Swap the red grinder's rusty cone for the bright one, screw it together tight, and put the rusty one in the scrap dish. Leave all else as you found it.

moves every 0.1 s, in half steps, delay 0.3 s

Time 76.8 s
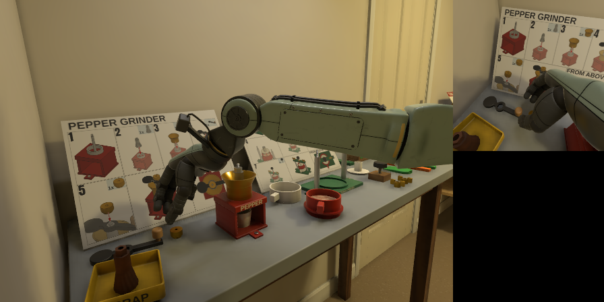C511 R466555372458588477453500588042t520526648i531586650m508587649r486548579e586510324

R486530495t500503500i500496500m500496500
R490520496t500503500i500496500m500496500
R496510496t500503500i500496500m500496500
Rt500503500i500496500m500496500
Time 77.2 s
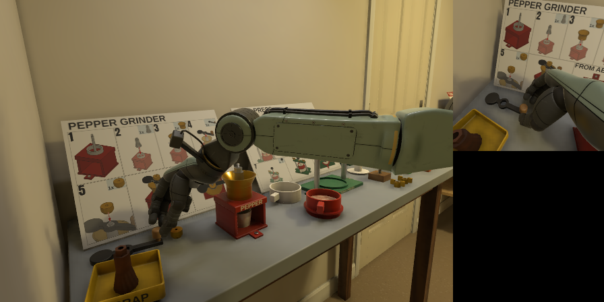C511 R463562370459588477452500588033t520530648i531582650m508583649r486548579e583510325

Rt500503500i500496500m500496500
Rt500504500i500495500m500496500
Ri500495500m500496500
Rt500504500i500495500m500496500
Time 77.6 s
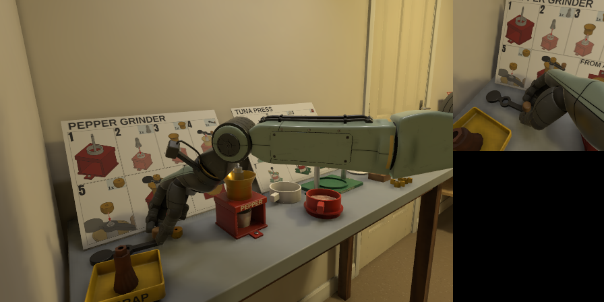C511 R461565369458588477452500588025t520533648i531578650m508578649r486548579e582510325

Rt499504500i500495500m500496500
Rt499499500i499500500m500499500
R500500500t501509497i499496498m500496498r500500499
Rt502520493i498491496m499492496r500500496
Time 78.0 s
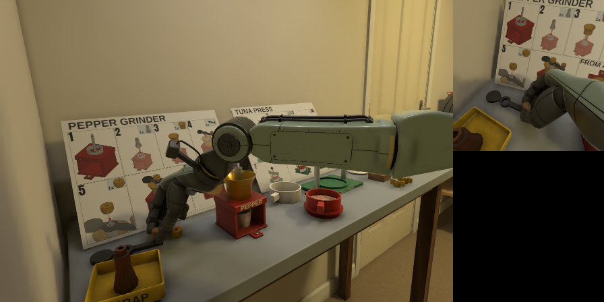C511 R461565370458588477452500588017t520537649i531572650m508573650r486548579e582510325

R500498500t503528490i498487495m499488494
R500486500t503526491r500500496
R501470501i498487495r500500497
R507448504499498501500r500500497
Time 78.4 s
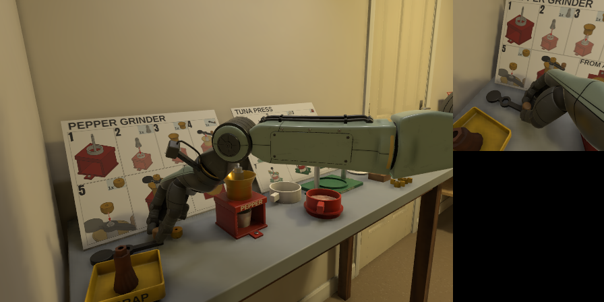C511 R461565370458588477452500588013t520539648i530571650m508572649r486548578e582510325

R517428508499494504500r500501497
R536418515497492506500r500501497
R553416523497494506500
R565424530496492504500t502524491r500501497
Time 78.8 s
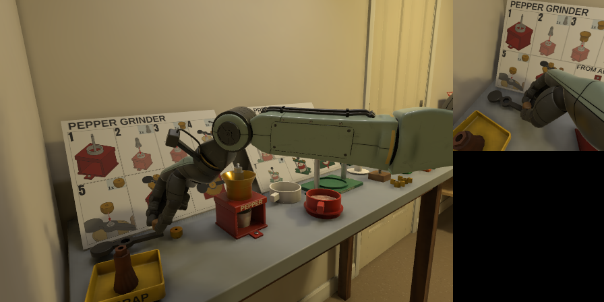C511 R462558370458588477451500587012t520540648i531571649m507571649r486548574e583510325

R573432534494492506500
R580440536496492507500
R585446539497492506500r500502498
R587452540496492504500
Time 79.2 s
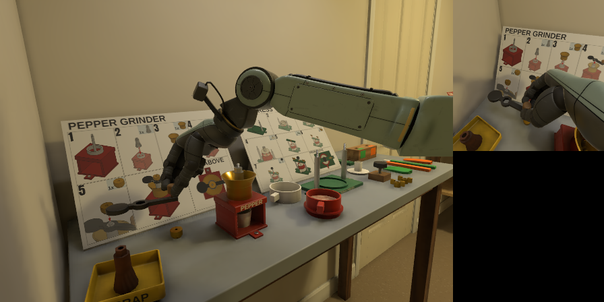C511 R470542374456586474448499585012t520540648i531571649m507571649r486549571e589510323

R587460540496492504500
R587468540496492504500
R585474539496492504500
R585482539497494503500
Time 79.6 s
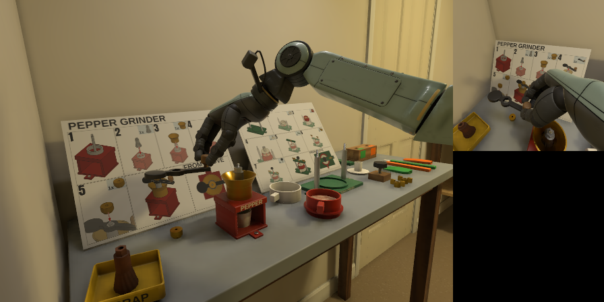C511 R491528383454583468442499581012t520540648i531571649m507571649r486552567e593510319

R587494540497494503500
R571510533497494503500
R544526521497496503500
R519526510
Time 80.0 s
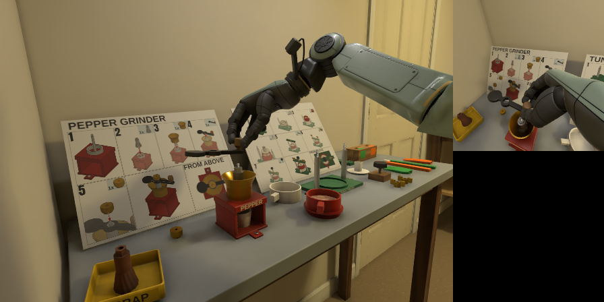C511 R510522391453580464438499578012t520540648i531571649m507571649r486552567e593510318

R506512503499498499500
hold
hold
R500500500
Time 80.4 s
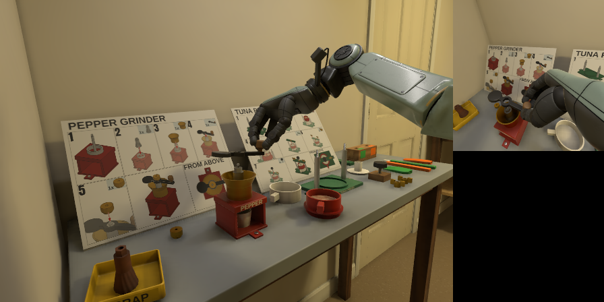C511 R520526396452578461436498577012t520540648i531571649m507571649r486552567e592510318

R500510500503494506500
R500518500504490510500
R503520500503494508500
R503518500
